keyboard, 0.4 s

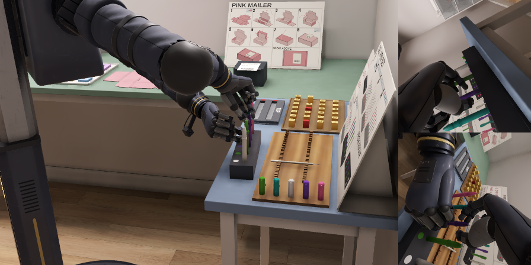R 105 487 1222, 48 87 -15, 30 0 95, 20, tips 15 29 124, 24 64 126, 6 65 125, -10 40 66, -22 39 60. L 93 545 1232, 92 26 -27, 29 0 96, 9, tips 15 -29 125, 15 -64 126, 6 -43 74, -10 -40 66, -22 -39 60. Base. Camera 615, -2 39 92, 100 5 0

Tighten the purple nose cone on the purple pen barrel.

L> d3 s1 x1
